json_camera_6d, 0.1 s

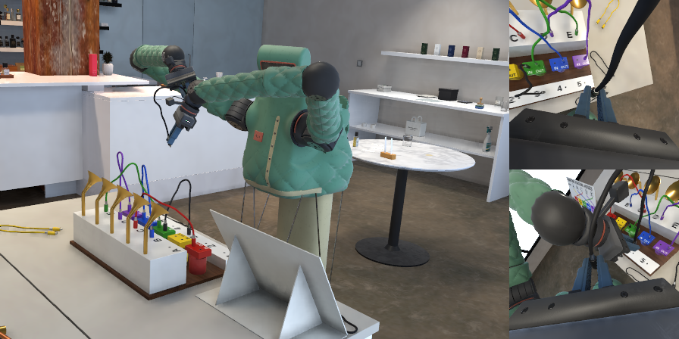R -246 -265 2061, 34 84 -43, -94 33 -9, 12. L -308 -109 2027, -54 81 24, -28 -44 86, 13. Base. Camera 780, 6 -97 -25
{"right": {"position": [-0.246, -0.265, 2.061], "rotation": [-0.070, -0.431, -0.900, -0.939, 0.333, -0.087], "gripper": 0.012}, "left": {"position": [-0.308, -0.109, 2.027], "rotation": [-0.798, -0.392, -0.458, -0.276, -0.438, 0.856], "gripper": 0.013}, "base": [0.000, 0.000, 0.000]}

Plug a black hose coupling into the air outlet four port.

{"right": {"position": [-0.250, -0.265, 2.058], "rotation": [-0.078, -0.434, -0.898, -0.944, 0.323, -0.073], "gripper": 0.000}, "left": {"position": [-0.308, -0.107, 2.025], "rotation": [-0.795, -0.401, -0.455, -0.275, -0.431, 0.859], "gripper": 0.000}, "base": [0.000, 0.000, 0.000]}
